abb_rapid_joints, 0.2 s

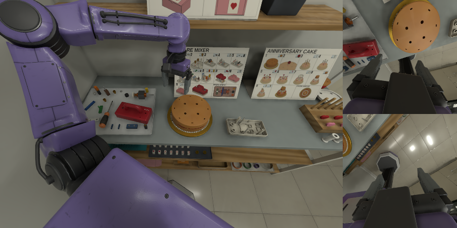R joints 164 73 56 118 8 -151 108, 342 -320 375, 0 0 -100, 0 -100 0, 94. L joints 146 43 39 103 -19 -95 65, 470 230 250, -9 -6 -99, -2 -100 6, 94. Torso joints 780. Base. Head 31 55. Camera 112 37 625, 49 29 -82, 52 -86 0
T_ROB_R: MoveAbsJ [163.9,73.5,55.6,117.8,7.6,-150.9,108.5], vmax, fine, tool0;
T_ROB_R: g_MoveTo 94.0;
T_ROB_L: MoveAbsJ [146.5,42.8,39.2,103.2,-18.9,-95.4,64.8], vmax, fine, tool0;
T_ROB_L: g_MoveTo 94.0;
Set_torso [779.6];
Set_base [0.0,0.0,0.0];
Set_head [31.0,55.1];

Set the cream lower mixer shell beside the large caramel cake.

T_ROB_R: MoveAbsJ [164.0,73.3,55.6,117.8,7.7,-151.0,108.6], vmax, fine, tool0;
T_ROB_L: MoveAbsJ [139.4,55.0,48.0,106.5,-23.2,-102.7,72.6], vmax, fine, tool0;
Set_head [30.9,55.1];
